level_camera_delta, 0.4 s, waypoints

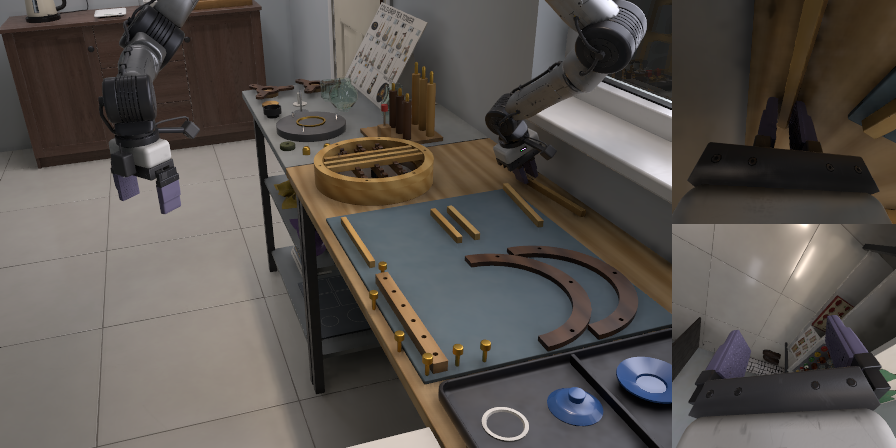R -341 471 1024, 0 100 0, 83 0 -56, 94. L 429 646 1454, 38 91 15, -85 41 -33, 18. Base. Camera 669, -2 46 89, 100 4 0

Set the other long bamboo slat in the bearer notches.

L500500500500500500482 B500500500
